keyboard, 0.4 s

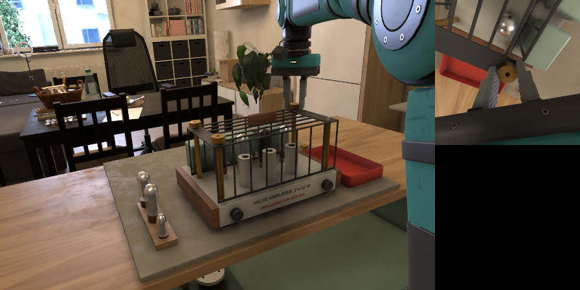R 188 186 781, 0 100 0, -90 0 44, 25. Camera 399, -2 35 94, 100 6 0

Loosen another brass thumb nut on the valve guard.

> q48 x13
